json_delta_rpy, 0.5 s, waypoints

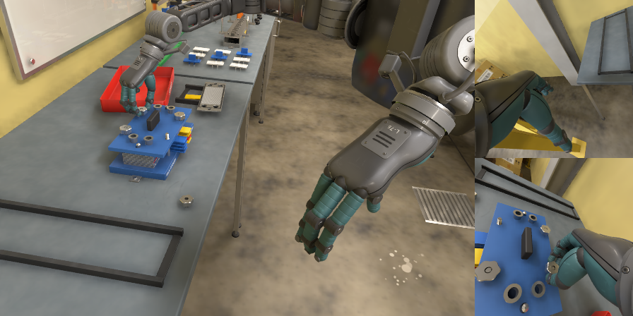R 525 -436 87, -1 1 -100, 95 30 0, 21, tips 14 29 124, 24 64 125, 6 65 125, -10 42 56. L 496 235 229, 0 0 -100, -100 0 0, 96, tips 15 12 123, 21 -106 124, 4 -106 125, -12 -107 122. Base. Camera 792 433 533, -46 -69 -56, -85 53 5

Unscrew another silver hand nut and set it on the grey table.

{"right": {"position": {"x": 1.6, "y": 0.4, "z": 2.1}, "rotation": {"roll": 0.0, "pitch": -0.2, "yaw": 47.1}, "grip": 0.07, "thumb": {"thumb_x": 2.5, "thumb_y": 20.8, "thumb_z": -7.2}, "index": {"index_x": -2.2, "index_y": -12.2, "index_z": -4.4}, "middle": {"middle_x": 0.2, "middle_y": -10.7, "middle_z": -4.4}, "ring": {"ring_x": -1.0, "ring_y": 1.0, "ring_z": -1.0}}, "left": {"position": {"x": 0.0, "y": 0.1, "z": -0.2}}, "base": {"forward": -0.1, "left": 0.0, "turn_left": 0.0}}
